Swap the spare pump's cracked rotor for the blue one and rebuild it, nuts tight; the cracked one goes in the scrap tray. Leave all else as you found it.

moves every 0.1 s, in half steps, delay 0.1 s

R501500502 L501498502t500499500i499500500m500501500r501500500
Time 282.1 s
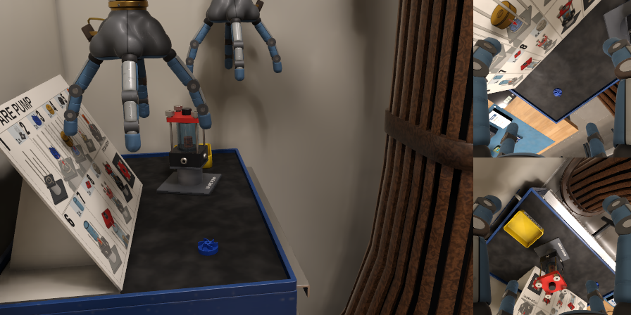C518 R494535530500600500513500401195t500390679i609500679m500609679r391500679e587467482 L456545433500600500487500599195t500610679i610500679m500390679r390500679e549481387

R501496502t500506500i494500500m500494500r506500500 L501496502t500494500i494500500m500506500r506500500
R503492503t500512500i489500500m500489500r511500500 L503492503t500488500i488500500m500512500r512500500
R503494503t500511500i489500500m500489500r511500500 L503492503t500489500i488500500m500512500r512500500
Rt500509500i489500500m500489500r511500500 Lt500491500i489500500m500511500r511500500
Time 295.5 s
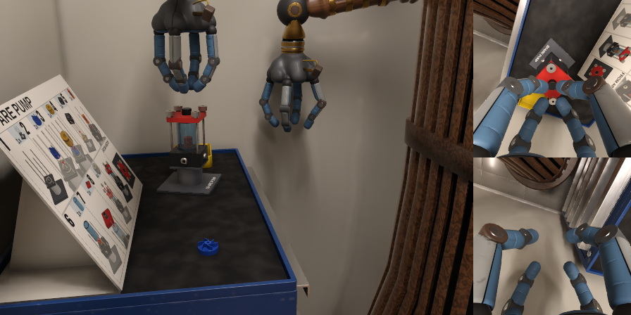C518 R532572542500600500405500533066t500457679i542500679m500542679r458500679e632472539 L470539493500600500467500406024t500522679i522500679m500478678r478500679e497455393

L510502486500606500500e466452489
L510504486500606500500e467454493
L509504488501606498500e470454496
L509502488501604498500e471454499
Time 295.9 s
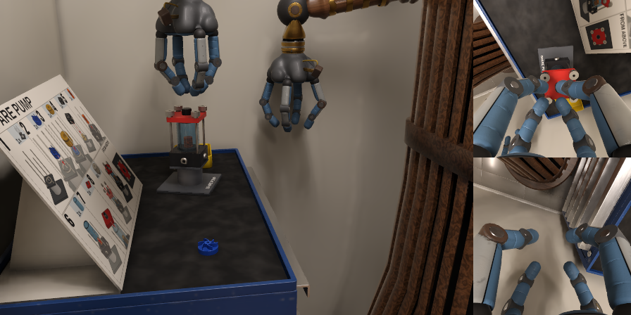C518 R532572542500600500405500533066t500457679i542500679m500542679r458500679e632472539 L472540491499600500409499459024t500522679i522500679m500478678r478500679e489444391

L509502488500602500500e475456502
L509504488500602500500e477458502
L509504488500602500500e478458504
L509510488500592500500e482466506
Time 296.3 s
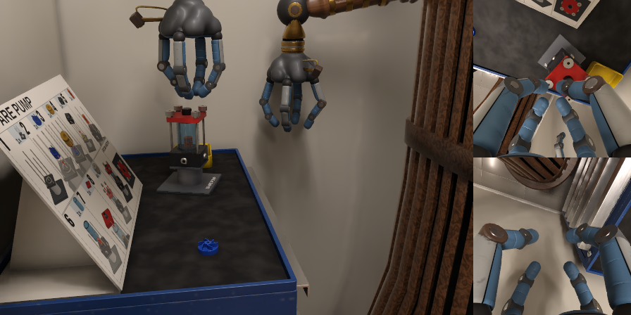C518 R532572542500600500405500533066t500457679i542500679m500542679r458500679e632472539 L474541488500600500411500545024t500522679i522500679m500478678r478500679e482432392

L508522492500562500500e492484508
L505528495501532498500
L505518497501514498500
L503506497
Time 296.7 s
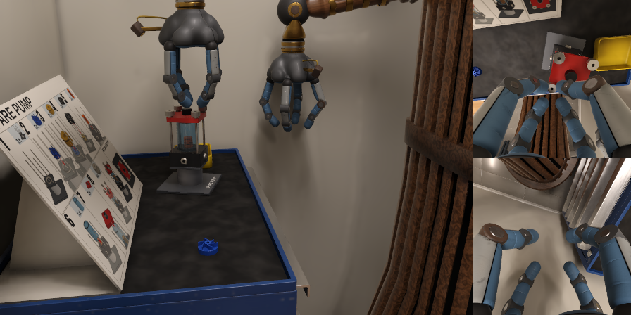C518 R532572542500600500405500533066t500457679i542500679m500542679r458500679e632472539 L474546487500600500429501570024t500522679i522500679m500478678r478500679e481430393

hold
hold
L502510499
L502520499
L504520499
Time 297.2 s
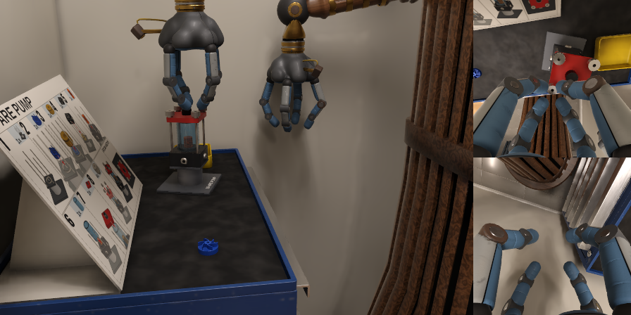C518 R532572542500600500405500533066t500457679i542500679m500542679r458500679e632472539 L474547487500600500429500571024t500522679i522500679m500478678r478500679e482431394

L502516499t500497500i497500500m500502500r503500500
L502510499501498502500t500495500i495500500m500504500r505500500
L502502499502496501500i495500500r505500500
L503500497500496500500t500496501i495500500m500504501r505500500
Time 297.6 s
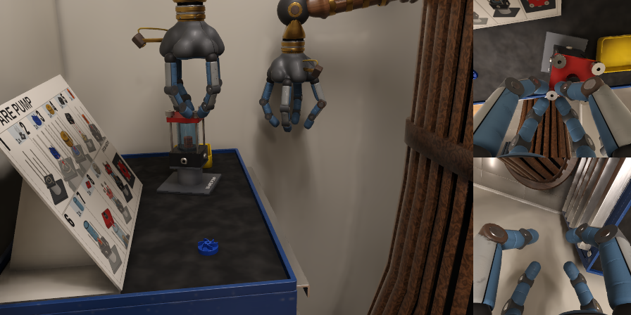C518 R532572543500600500405500533066t500457679i542500679m500542679r458500679e632472539 L474551487500600500429500570019t500519678i520500679m500480679r480500679e483434394

Lt500501500i500500499m500500501r506500500
Lt500498498i495500497m500504497r505500497
Lt500494496i490500494m500510494r510500494
L503500497500494500500t500491495i486500493m500513493r512500492
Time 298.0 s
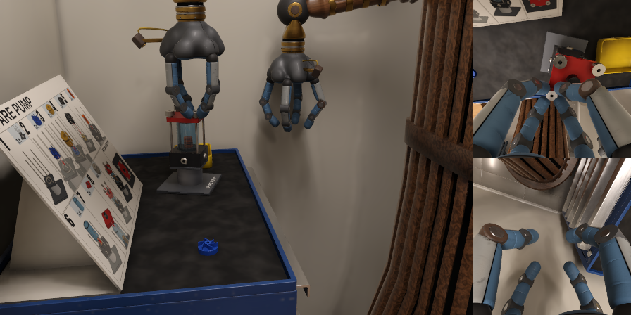C518 R532572542500600500405500533066t500457679i542500679m500542679r458500679e632472539 L474551487500600500428500569017t500518679i519500679m500481679r483500680e483434394

L502498499500458500500t500493496i489500494m500509495r510500494
L502498499500418500500t500493496i488500494m500509495r511500494
L503496497500400500500t500492496i487499493m499511494r512501493e525542484
L503496497500396500500t500491495i486498492m499512493r513501492
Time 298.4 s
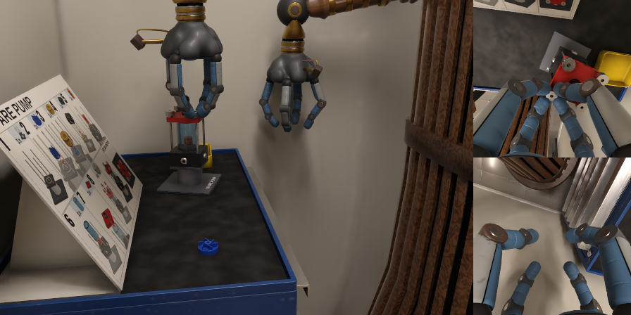C518 R532572543500600500405500533066t500457679i542500679m500542679r458500679e632472539 L474551487500600500410500543014t500517678i517501678m501483678r484499678e485439392

L502498499499394502500r514501492
L502498499499394502500
L502496499500394500500m499513493e537546493
L502496499500394500500
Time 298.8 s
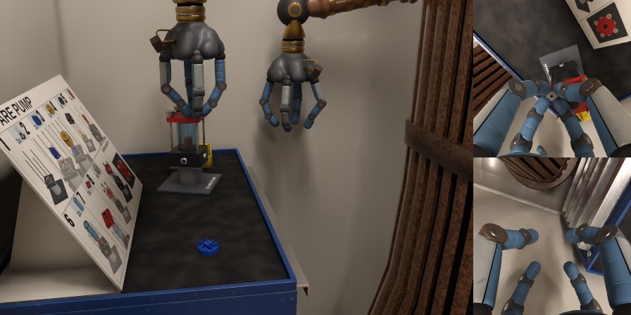C518 R532572542500600500405500533066t500457679i542500679m500542679r458500679e632472539 L474551487500600500406500465013t500516678i517501678m501483678r484499678e493449389

L502498499500392500500m498513493r513503492
L504498499500390500500
L504496499498390499500e546548506
L504496499498390499500
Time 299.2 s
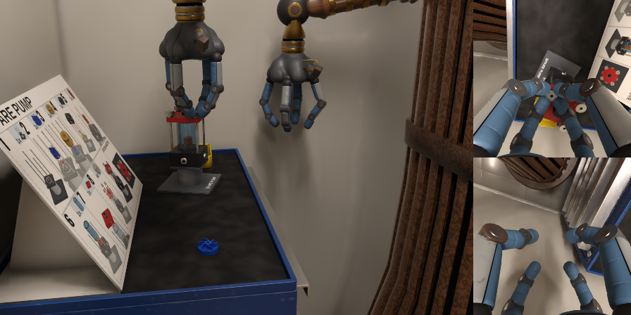C518 R532572542500600500405500533066t500457679i542500679m500542679r458500679e632472539 L474551487500600501462501407013t500516678i517501678m501483678r484499678e503461389

L504496499499390502500
L502496499499388502500e555546517
L502496499500388500500
L502498499500390500500
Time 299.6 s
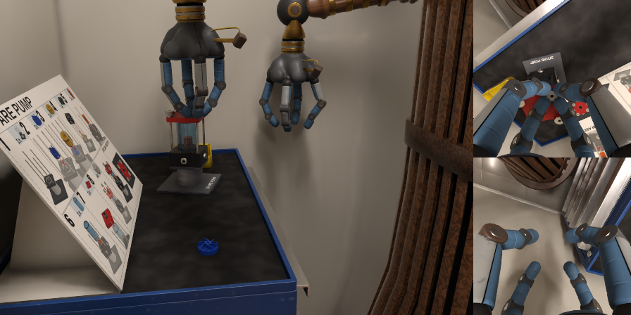C518 R532572542500600500405500533066t500457679i542500679m500542679r458500679e632472539 L474551487501600500545500411013t500516678i517501678m501484678r484500678e515472391

L502498499499390502500i486497493m497511494r514503493e552536529
L504496501498388501500
L502496501499388502500
L502498499499390502500e544526528
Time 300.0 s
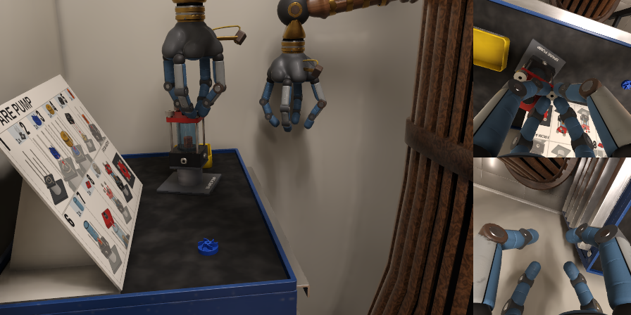C518 R532572542500600500405500533066t500457679i542500679m500542679r458500679e632472539 L474551487501600500597499475013t500517678i517500678m500483678r484501679e527480398

L502498499499394502500
L502496499500394500500
L502496499500394500500e529514524
L502498499499396502500t500494497i491499495m500508495r510501494
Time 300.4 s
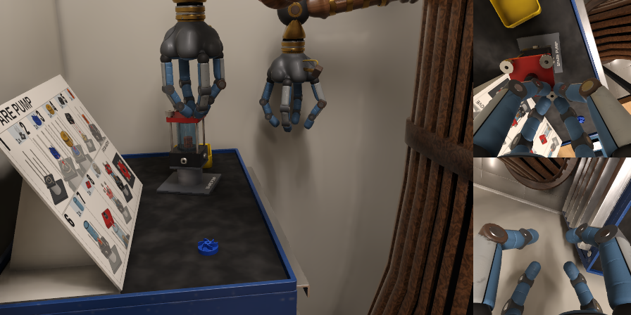C518 R532572543500600500405500533066t500457679i542500679m500542679r458500679e632472539 L474551487501600500584499554013t500517678i516500678m499483678r483501679e537485404

L502498499499396502500t500499499i498500499m500502499r502500499
L502496499500406500500t500501500i501500500m500499500r499500500
L502494499500476500500t500501500i501500500m500499500e498498501
L502490499499558502500t500501500i501500500m499499500r499501500
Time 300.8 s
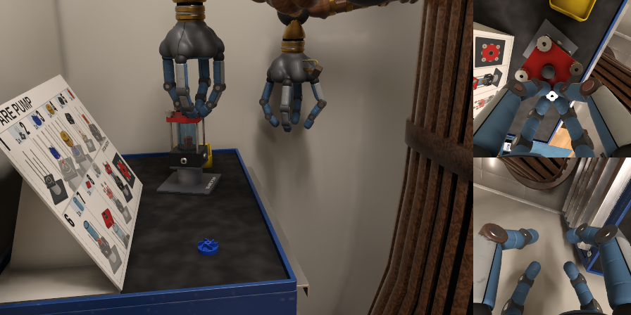C518 R532572542500600500405500533066t500457679i542500679m500542679r458500679e632472539 L474551487501600500523499597016t500518678i518501679m500482678r482500679e543488409

L503488497499596502500t500502499i502500499m500498499r498500499
L502492499500602500500t500504499i504500499m500496499r496500499e471488478
L502494499500604500500t500503500i504500500r495500500e464484474
L503496497500604500500t500503501i504500501m500497501
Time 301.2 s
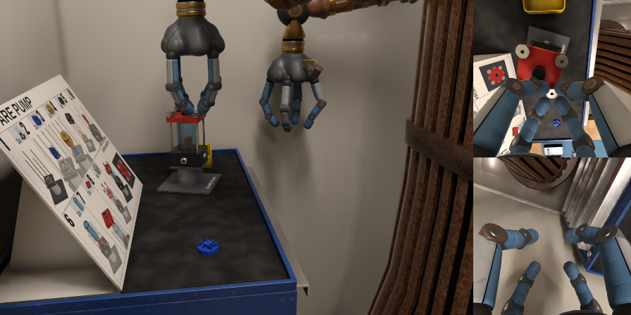C518 R532572542500600500405500533066t500457679i542500679m500542679r458500679e632472539 L474549487500600500573500569020t500520677i520500678m499480678r480501678e538486405

L502498499501606498500r498499500e460482473
L502498499501610498500r499499500
L501498496500610500500t500501501i501500500e449470468
L503498497500610500500m501499500
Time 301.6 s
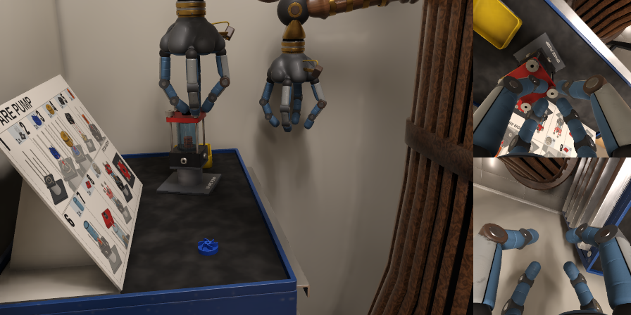C518 R532572542500600500405500533066t500457679i542500679m500542679r458500679e632472539 L474549487500600500600500494026t500523678i523500679m499477679r477500679e530482399

L503498497501612498500
L502498499501612498500e439458473
L501498498500610500500
L502498499501610498500
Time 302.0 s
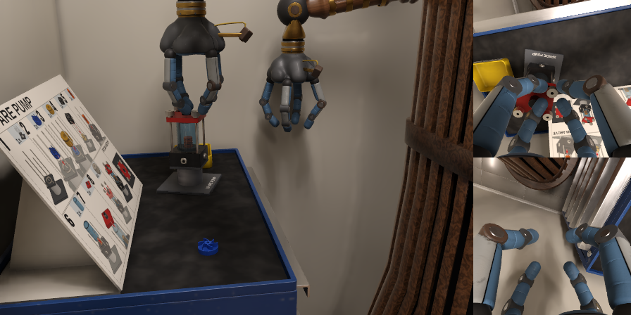C518 R532572542500600500405500533066t500457679i542500679m500542679r458500679e632472539 L474549487500600500561500421027t500523679i524500679m500476679r476500679e518474393

L502498499501612498500e440446484
L502498499500610500500
L503498497501608498500
L502498499501606498500e450446495
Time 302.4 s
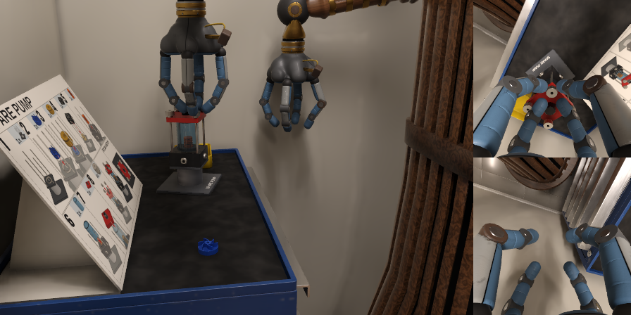C518 R532572542500600500405500533066t500457679i542500679m500542679r458500679e632472539 L474549487499600500481500402028t500523679i524500679m500476679r476500679e505463389

L501496498500606500500
L502496499500606500500
L504498499501606498500
L503500497501606498500e459446508
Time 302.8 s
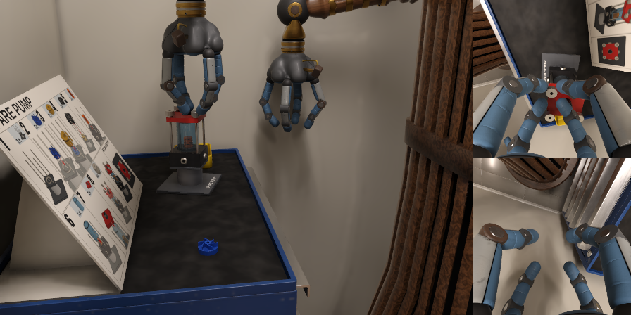C518 R532572542500600500405500533066t500457679i542500679m500542679r458500679e632472539 L474549487499600500415499447028t500523679i524500679m500476679r476500679e495451389

L503500497502604501500
L502502499502602501500t500498500i498500500m500501500r501500500
L502504499500602500500t500494500i495500500m500505500r505500500
L503506497500602500500
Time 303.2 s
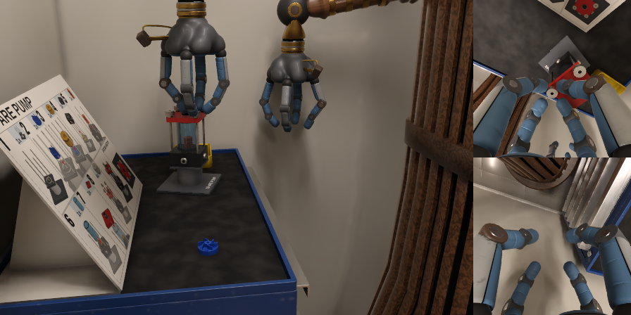C518 R532572542500600500405500533066t500457679i542500679m500542679r458500679e632472539 L474549487500600500403499523027t500523679i524500679m500476679r476500679e487440391

L503506497501578498500t500494500i495500500m500505500r505500500e479466517
L502502499501536498500t500499500i494500500m500505500r505500500
L502498499500508500500m500505500r505500500
Li499500500m499500500r506500500
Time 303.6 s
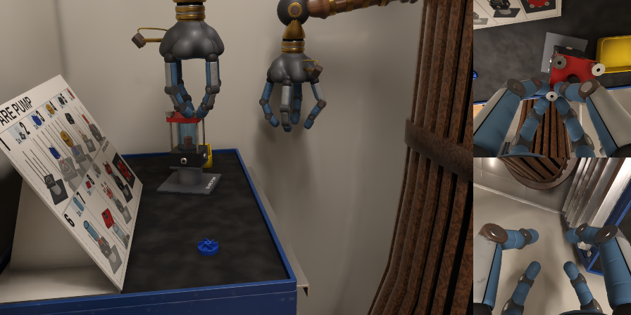C518 R532572543500600500405500533066t500457679i542500679m500542679r458500679e632472539 L474551487500600500430500571017t500517680i518500679m500481679r481500679e482433395

Lt500495498i495500497m500505497r505500497
L502500499500476500500t500491496i490499494m500509494r510500494
L502500499500436500500t500490496i488499493m500511494r511500493
L503498497500408500500i488499493r511500493
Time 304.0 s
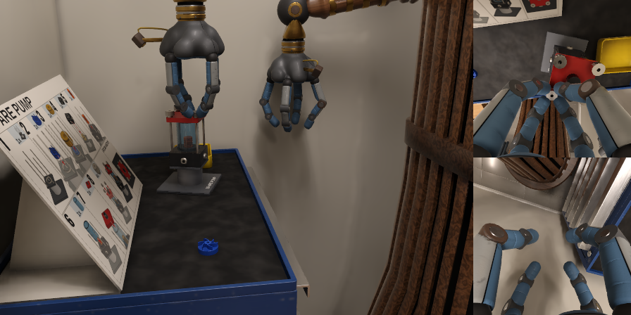C518 R532572542500600500405500533066t500457679i542500679m500542679r458500679e632472539 L474551487500600500425500566014t500517679i517501679m501482679r483500679e483434394

L503498497500398500500t500492496i487500493m499513494r512500493
L505498497500396500500t500490494i485500492m499514492r514500492e530544487
L504498499499396502500m500515492r515500492
L504498499499396502500
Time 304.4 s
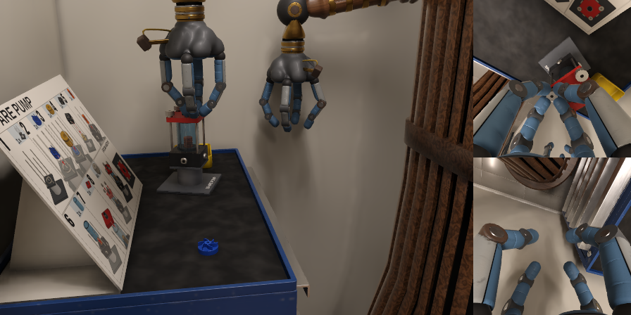C518 R532572542500600500405500533066t500457679i542500679m500542679r458500679e632472539 L474551487501600500400501498013t500516679i516500679m500483679r483500679e489444390

L504498499500394500500
L502498499500394500500
L502498499500394500500e543548501
L504498499499392502500
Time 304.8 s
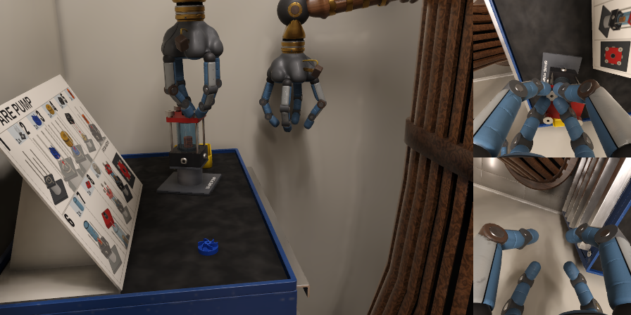C518 R532572542500600500405500533066t500457679i542500679m500542679r458500679e632472539 L474551487501600500432501426013t500516679i516500679m500483679r483500679e499456389

L502498499499392502500
L502498501500392500500e551550512
L502498501500390500500
L502498499499388502500
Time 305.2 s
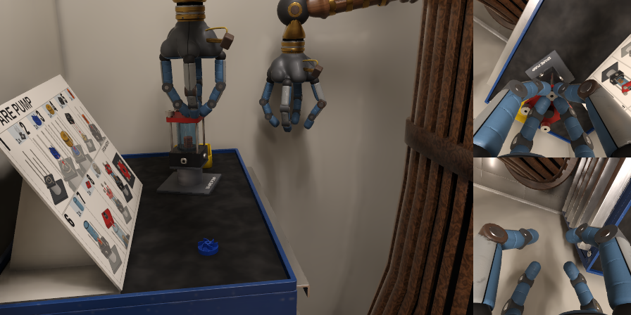C518 R532572542500600500405500533066t500457679i542500679m500542679r458500679e632472539 L474551487501600500508500400013t500516679i517500679m500483678r484500679e510467390

L502498499499388502500e556542523
L502498501500388500500
L502498501500388500500
L502498499499388502500e550534530
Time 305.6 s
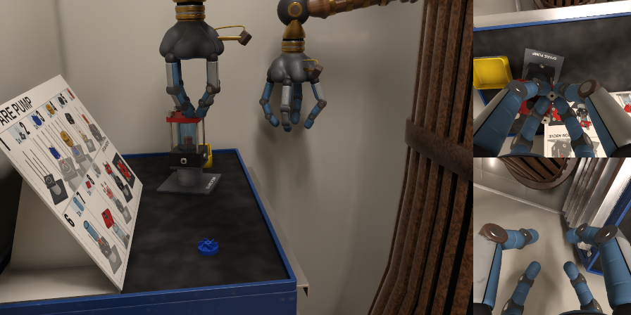C518 R532572542500600500405500533066t500457679i542500679m500542679r458500679e632472539 L474551487501600500581500441013t500516679i516501679m500483678r484500679e522477395

L502498499499390502500
L502498499499390502500t500489494i485499491m499514492r513499492
L502498499499392502500e536518528
L502498499499396502500
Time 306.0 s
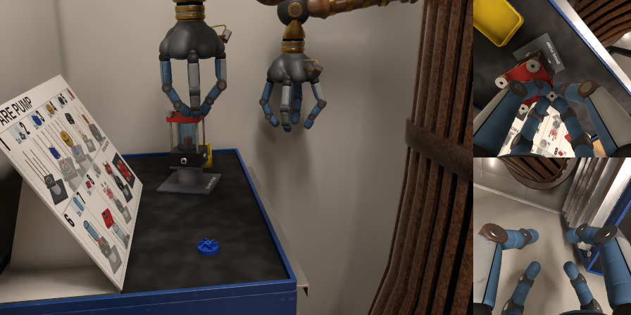C518 R532572542500600500405500533066t500457679i542500679m500542679r458500679e632472539 L474551487501600500598499522013t500516679i516500679m500483678r484500679e534484402

L502498499500398500500
L502498499500398500500t500494497i492500496m500508496r508500496
L503498497499398502500t500499500i499500500m500501500r501500500e520508518
L503496497499418502500t500501500i501500500m500499500r499500500
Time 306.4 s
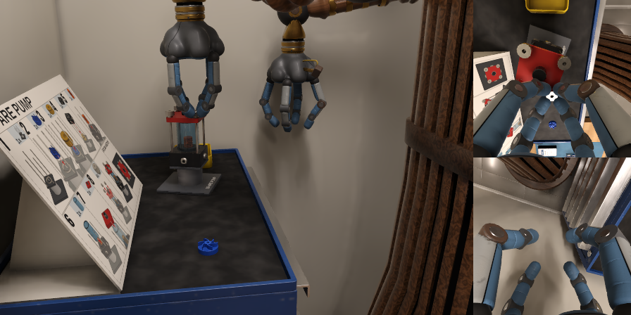C518 R532572543500600500405500533066t500457679i542500679m500542679r458500679e632472539 L474551487501600500553499585013t500516679i516500679m500483678r483500679e541487407

L502494499499492502500t500501500i501500500m500499500r499500500
L502490499500566500500t500502499i501500499m500498499r498500499
L501488496500598500500t500502499i502500499m500498499r498500499e472490480
L503492497500604500500t500506500i506500500m500495500r495500500e469488475
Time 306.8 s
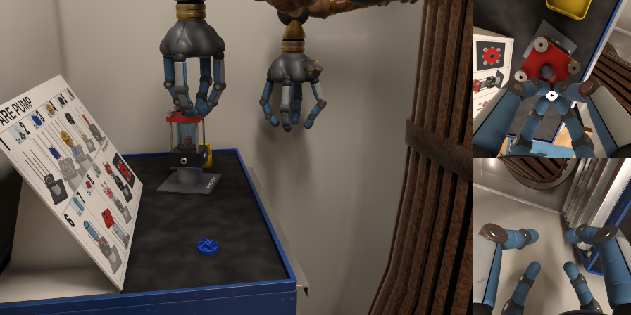C518 R532572542500600500405500533066t500457679i542500679m500542679r458500679e632472539 L474549487500600500552500585018t500518679i518500679m500481678r481500679e539486406

L502496499500604500500t500505500i505500500e467486475
L504496499500606500500
L502498499500606500500e460480473
L502498499501608498500
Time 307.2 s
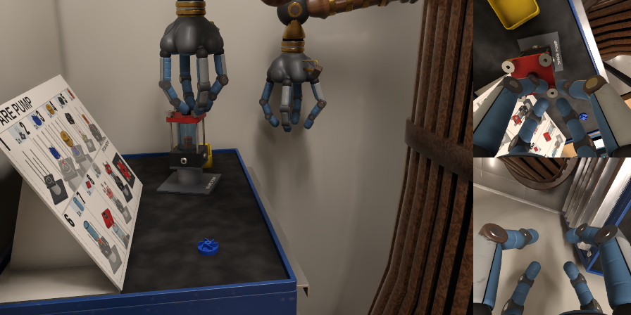C518 R532572542500600500405500533066t500457679i542500679m500542679r458500679e632472539 L474549487500600500595501531027t500523679i523500679m500477679r477500679e535484402

L501498496501610498500e448470470
L502498499500612500500
L503498497500612500500e442460470
L502498499501612498500
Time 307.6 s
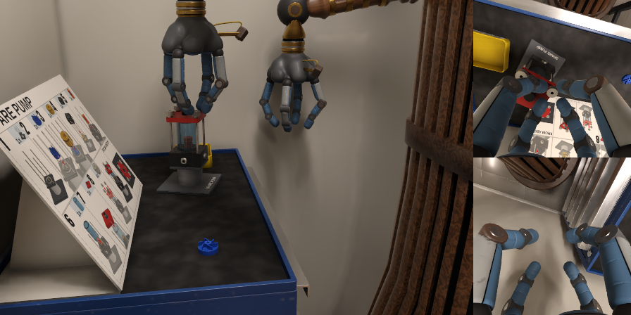C518 R532572542500600500405500533066t500457679i542500679m500542679r458500679e632472539 L474549487499600500586501450028t500524679i523500679m500476679r476500679e524478395

L501498498501612498500
L502498499501610498500e439452480
L502498499501610498500
L502498499501610498500
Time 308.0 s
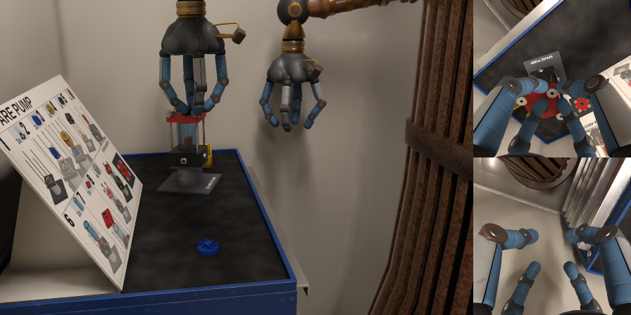C518 R532572542500600500405500533066t500457679i542500679m500542679r458500679e632472539 L474549487500600500519500402028t500524679i523500679m500476679r476500679e511468390

L502496499500608500500e446446492
L503496497502606501500
L503498497501606498500
L502498499501606498500e455444505
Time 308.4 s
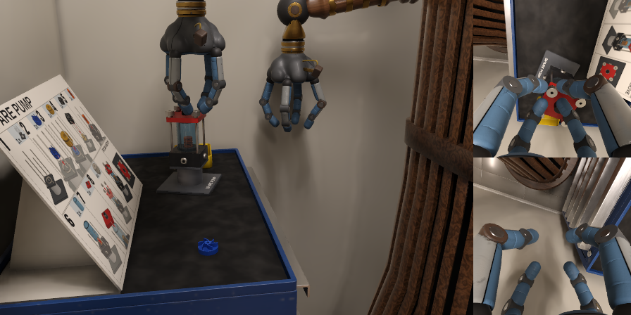C518 R532572542500600500405500533066t500457679i542500679m500542679r458500679e632472539 L474549487500600500432500426028t500524679i523500679m500476679r476500679e497454388

L502498499500606500500
L502498499500606500500
L502500499500604500500
L502502499500602500500t500497500i498500500m500503500r503500500e468452512
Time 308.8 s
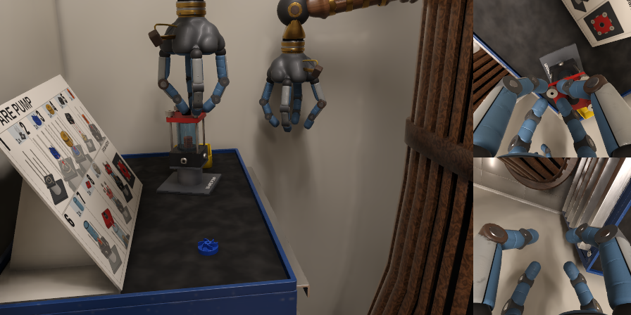C518 R532572542500600500405500533066t500457679i542500679m500542679r458500679e632472539 L474549487500600500401500489028t500524679i523500679m500476679r476500679e490445390

L503506497501600498500t500495500i495500500m500505500r505500500
L503508497501600498500t500495500m500505500r505500500
L503506497502570501500t500495500i495500500m500506500r506500500
L502500499502530501500t500495500i495500500m500506500r506500500
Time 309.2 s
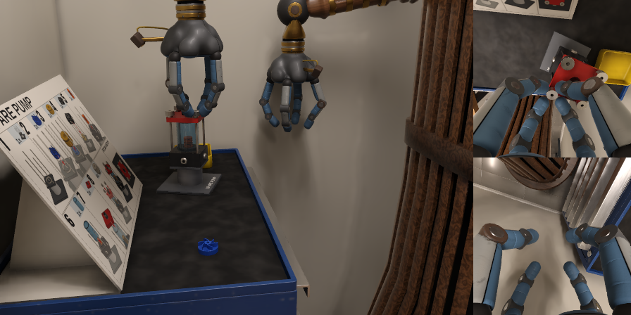C518 R532572542500600500405500533066t500457679i542500679m500542679r458500679e632472539 L474550487500600500421500561020t500520679i520500679m500480679r480500679e484436394

Lt500500499i498500500m500503500r501500500
Lt500497498i495500497m500506496r506500496
L502500499500498500500t500493495i489500493m500512492r512500492
L502498499500468500500t500489494i485500491m500515490r516500490e505508497
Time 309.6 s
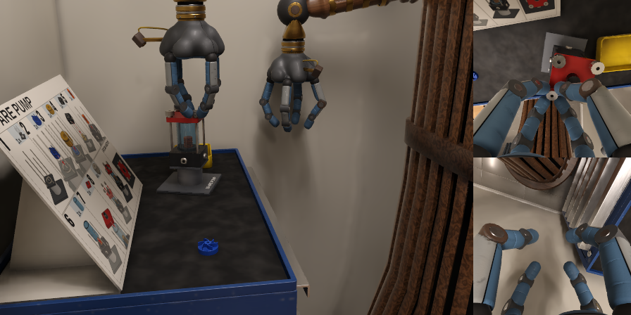C518 R532572542500600500405500533066t500457679i542500679m500542679r458500679e632472539 L474551487500600500430500571017t500519679i518500679m500482680r482500680e483434394

L502498499500426500500i486500492m500514492
L502496499500404500500r514500492
L503496497500398500500
L502496499500398500500e530544487
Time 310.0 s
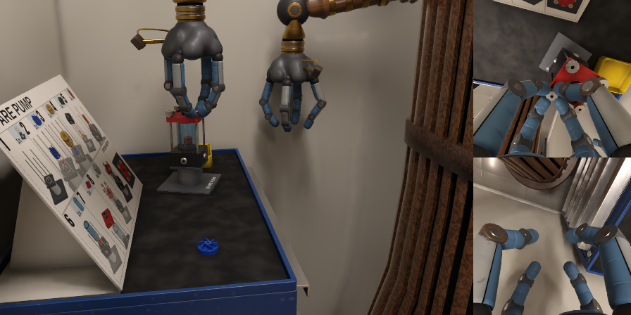C518 R532572543500600500405500533066t500457679i542500679m500542679r458500679e632472539 L474551487500600500406500533014t500517678i517500678m500483679r483500678e486440392

L502496499499396502500
L502496499499394502500
L502496499500394500500
L502496499500394500500e540548496
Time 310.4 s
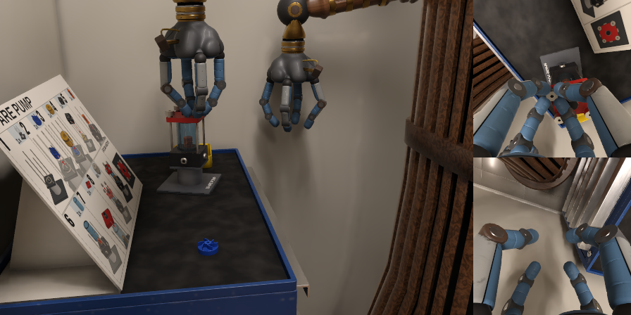C518 R532572542500600500405500533066t500457679i542500679m500542679r458500679e632472539 L474551487500600500410500455014t500517678i517500678m500483679r483500678e494451389

L502498499500392500500
L502496499500392500500
L504496499499392502500e549548509
L504496499498392501500
